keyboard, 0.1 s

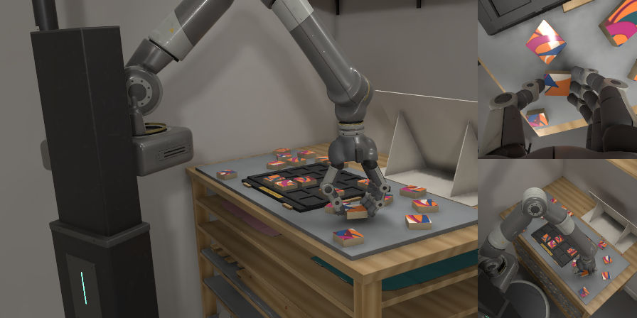R 252 429 1195, 3 100 0, 100 -3 6, 46, tips 0 -35 176, 30 32 178, 0 34 178, -30 33 178. Base. Camera 482, -2 24 97, 100 6 0

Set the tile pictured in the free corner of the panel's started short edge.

> a5 r9 w9 e5 x14
